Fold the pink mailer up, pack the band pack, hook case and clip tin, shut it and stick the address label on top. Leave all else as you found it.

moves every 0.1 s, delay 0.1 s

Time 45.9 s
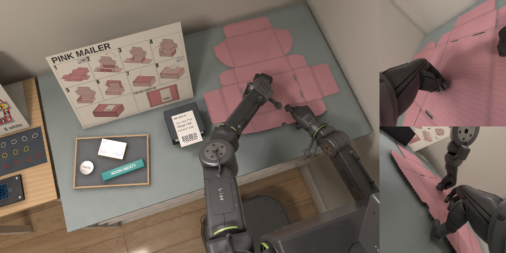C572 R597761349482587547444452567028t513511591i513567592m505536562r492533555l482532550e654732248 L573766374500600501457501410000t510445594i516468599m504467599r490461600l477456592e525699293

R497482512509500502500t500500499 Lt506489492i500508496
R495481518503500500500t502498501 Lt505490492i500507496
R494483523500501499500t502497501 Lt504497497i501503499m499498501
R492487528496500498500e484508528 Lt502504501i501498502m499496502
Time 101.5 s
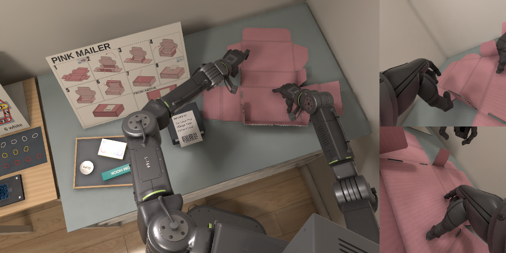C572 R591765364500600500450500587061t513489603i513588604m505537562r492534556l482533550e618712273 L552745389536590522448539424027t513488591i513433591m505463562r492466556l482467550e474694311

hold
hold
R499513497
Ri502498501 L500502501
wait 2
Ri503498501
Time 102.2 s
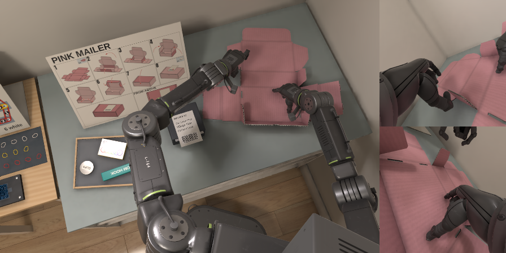C572 R591765364500600500450500587062t513488603i513589604m505537562r492534556l482533550e618712273 L551745389536590522449539424027t513488591i513433591m505463562r492466556l482467550e474694311

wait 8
Ri504498500
hold
hold
hold
Ri504499500
Ri504500500
Ri504500500
Ri504501500
Ri504501499
Ri504501499
Rt501509502i504501499
Ri504502499
Ri504502499
Ri504502499
Ri504503499
Rt500508502
hold
hold
Ri503503499
Ri503504498
hold
hold
Ri504504498
Ri504504498
Rt501508502i504504498
Ri504505498
Rt501507501
Lt501501503i500498504m500500503
Lt501506509i500492511m499497517r500502509l500500502
Lt501514513i502484513m498479536r499493531l501501519
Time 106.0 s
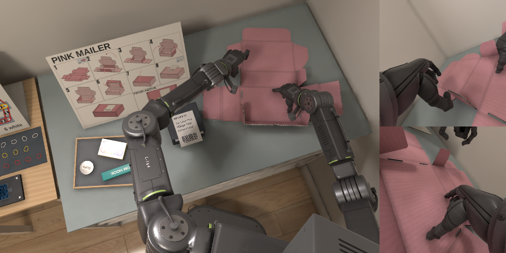C572 R591765364501600499450501587062t513489602i513591603m505537562r492534556l482533550e618711274 L551745389536590522448539424030t513490594i513430596m505464567r492467557l482467551e475694311

Rt500505501 Lt499519509i503482508m498458538r498465545l498483537
Lt500516504i504489503m499451525r498449538l493454536
Rt500505501i503504498 Lm500468508r499452517l493449519
Lt500504500i502498500m500483500r500475502l496461500
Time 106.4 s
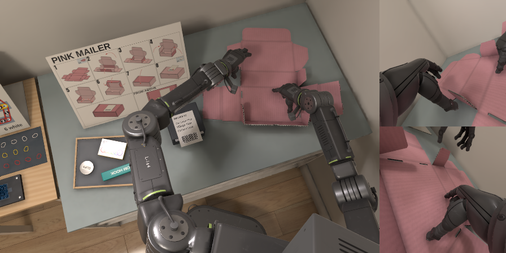C572 R591765364501600500450501587063t513488602i513590603m505537562r492534556l482533550e618712274 L551745389536590522448539424080t513509603i517412605m503417605r490423604l477430592e475694311

Ri503505498 Lm500493500r500487498l501485495
Lt499501500l501493497
Ll500496498
hold
hold
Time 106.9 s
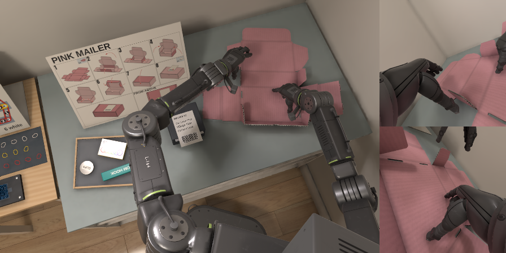C572 R591765364501600500450501587063t512488602i513591603m505537562r492534556l482533550e618711274 L551745389536590522449539424080t513511603i518411604m503410605r490410602l476412586e474694311

hold
L501500500500501501500t500499500i500501500m500501500r500501500
L502500499500504502500t500494501i500506501m500506500r500506500l500504502
L502500498501507504500t500489501i500511501m500512500r500512500l500509504
Rt501505501i504504498 L501500498502512507500t500485501i500510500m500512500r500511500
Ri504503498 L500499498502515510500t500487500m500512500r500511500
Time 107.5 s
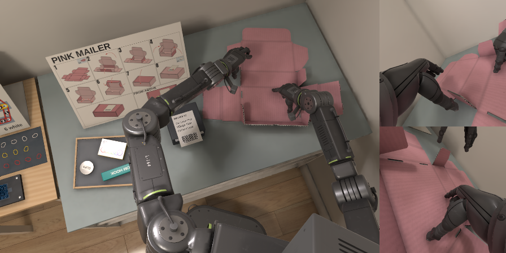C572 R591765364501600499450501587063t512488602i513591603m505537562r492534556l482533550e618711274 L552745389535591521443538427071t513503604i517421607m503418605r490418603l476418589e475689313

L500498498503517511500t500488500i500507499m500512500r500511500l501507502
Ri503503498 L501498496503519512500t500487500i500510500m500512500r500511500l501511502
L502498495503520511500t500486500i500511500m500512500r500511500l500516502
Rt501506501 L502498495502520511500t500489500i500511500m500512500r500512500l500514501
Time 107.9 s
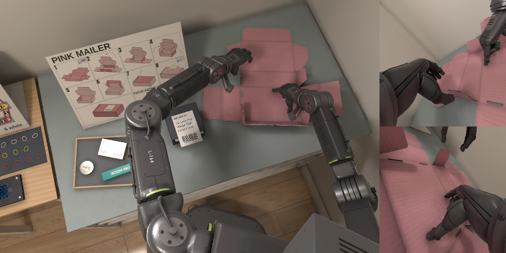C572 R591765364501600500450501587063t513488602i513591603m505537562r492534556l482533550e618711274 L552745387526595518425532442043t513487605i517431606m503433606r490432603l477429591e477687315

L503499495502520511500t500497500i500505500m500506500r500505500l500505500
L502499495503520512500t500498500i500506500m500505500r500506500l500504500
L502499496503520512500t500498499i500503499m500501499
L501498496503519512500t501488497i500508498m500504498l500503500
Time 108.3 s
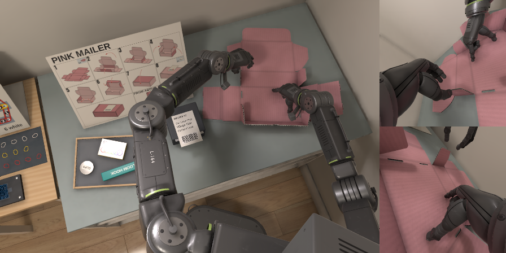C572 R591765364501600500450501587063t513488602i513591603m505537562r492534556l482533550e618711274 L552744385517597515410522463027t513481605i517440606m503442606r490440603l477438592e481687316

L502499496503519512500t500501500i500501500m500501500
Ri503503498 L502500495503519512500t500493499i500504500m500503500
Ri503503498 L502502495503519511500t499504502i500499501m500499501
Ri503503498 L502505496502518511500
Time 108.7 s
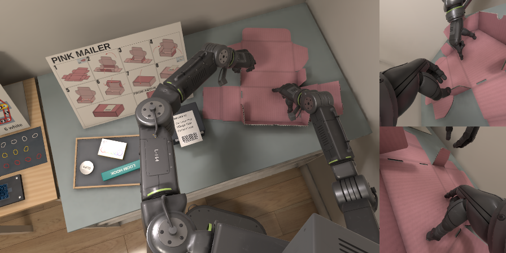C572 R591765364501600500450501587063t513488602i513591603m505537562r492534556l482533550e618711274 L552744384507598516402509485018t513475604i517444605m503444605r490442603l477441592e486685317

Ri503503498 L502516497502514508500t500504501
Ri503503498 L501526498501509506500
L500530499
L500525500
